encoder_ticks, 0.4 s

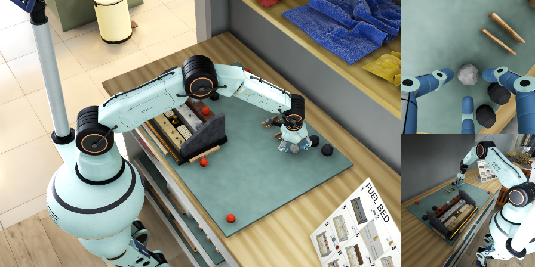R joints 24 54 67 22 46 -40, 630 -227 60, 23 15 -96, 97 2 24, 46, tips 0 -31 146, 27 15 147, -27 15 147. Torso joints 309. Base. Camera -273 -1142 1436, 34 61 -72, 85 -53 -5
2325,2667,2814,2295,2577,1589,46,0,-31,146,27,15,147,-27,15,147,309,0,0,2048

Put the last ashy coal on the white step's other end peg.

2318,2699,2796,2299,2561,1589,31,0,-23,146,19,11,147,-20,11,147,309,0,0,2048
